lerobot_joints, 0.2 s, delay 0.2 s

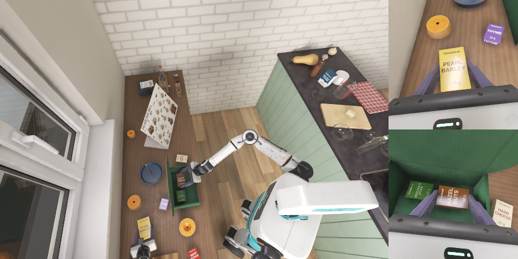R joints 94 8 -119 78 -111 29 46, 605 92 46, 47 46 -76, 70 -72 0, 84. L joints 79 64 -102 60 -43 43 -66, 611 459 25, 53 -39 -76, -60 -80 -1, 75. Torso joints 387. Base. Camera 349 317 1306, 28 -41 -87, -82 -57 0
{"right_j1.pos": 93.9, "right_j2.pos": 7.8, "right_j3.pos": -118.6, "right_j4.pos": 77.9, "right_j5.pos": -110.6, "right_j6.pos": 28.6, "right_j7.pos": 45.5, "right_grip.pos": 65, "left_j1.pos": 78.9, "left_j2.pos": 64.5, "left_j3.pos": -102.0, "left_j4.pos": 59.8, "left_j5.pos": -43.0, "left_j6.pos": 43.0, "left_j7.pos": -65.8, "left_grip.pos": 58, "t1.pos": 386.7, "forward.pos": 0.0, "left.pos": 0.0, "turn_left.pos": 0.0}

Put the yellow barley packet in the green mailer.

{"right_j1.pos": 90.7, "right_j2.pos": 6.3, "right_j3.pos": -118.9, "right_j4.pos": 74.3, "right_j5.pos": -112.3, "right_j6.pos": 27.3, "right_j7.pos": 45.3, "right_grip.pos": 74, "left_j1.pos": 78.2, "left_j2.pos": 63.9, "left_j3.pos": -101.8, "left_j4.pos": 59.0, "left_j5.pos": -42.6, "left_j6.pos": 43.0, "left_j7.pos": -66.4, "left_grip.pos": 55, "t1.pos": 386.5, "forward.pos": 0.0, "left.pos": 0.0, "turn_left.pos": 0.0}
